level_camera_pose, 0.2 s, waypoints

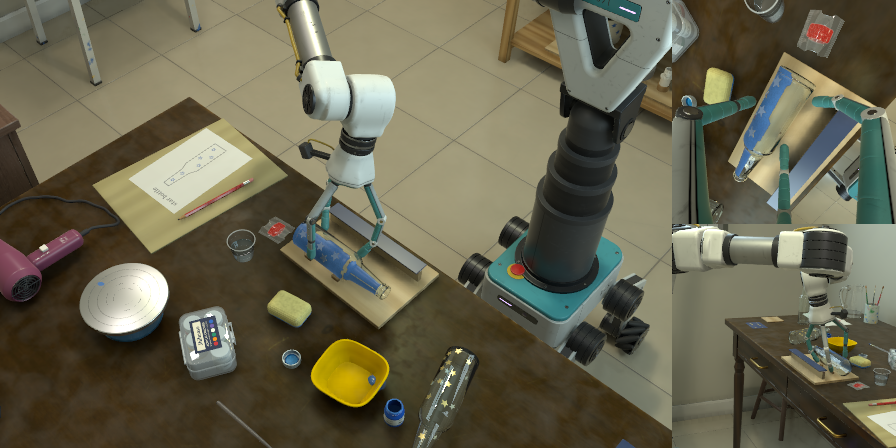R -37 1043 901, -22 95 -21, 68 30 67, 91, tips 0 -52 199, 45 26 199, -45 26 199. Camera 1087, -2 74 67, 100 3 0
R491761475478595479568530567091t500500500i500500500m500500500

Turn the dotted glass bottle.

R491762475468589469563545563091
